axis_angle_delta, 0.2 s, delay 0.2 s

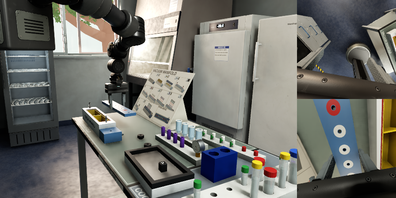R 592 -171 86, 1 0 -100, -72 69 -1, 58. L 503 384 452, 0 0 -100, 0 -100 0, 110. Base. Camera -502 -669 362, 94 28 -20, 29 -96 0

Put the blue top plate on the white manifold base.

right position: -6.0 3.5 5.8; rotation: 0.24 0.29 -0.93 1.2; gripper: 4.9
left position: 0.0 0.0 0.0; rotation: -0.27 -0.88 0.38 0.1
base: 0.0 0.0 0.0
